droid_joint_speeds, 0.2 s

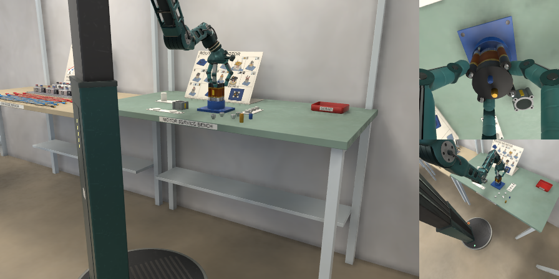R joints -43 30 74 -33 -80 -126, 490 298 979, 0 0 -100, -97 22 0, 58, tips 0 -39 152, 31 18 152, -32 18 152. Torso joints 826. Base. Camera -300 -1185 1166, 43 86 -26, 89 -45 0

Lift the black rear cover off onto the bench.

[0.00, 0.01, 0.13, 0.01, -0.12, -0.08, 0.71, 0.000, 0.000, 0.000, 0.000, 0.000, 0.000, -0.006, -0.005, 0.002, 0.000, 0.000, 0.000, 0.00]
